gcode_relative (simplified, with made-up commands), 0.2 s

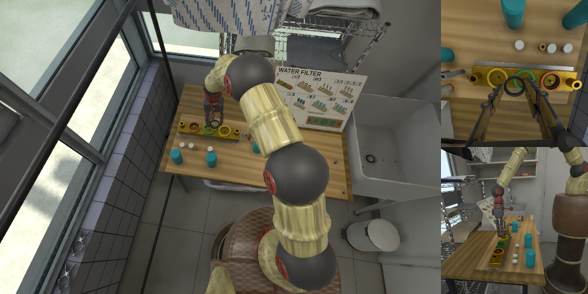R 647 257 132, -1 -1 -100, 0 100 -1, 51. Base. Camera 43 199 1070, 44 2 -90, 5 -100 0

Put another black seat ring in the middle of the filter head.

G91 G1 X1.8 Y23.6 Z-17.7 A0.0 B0.0 C0.0 S41.8
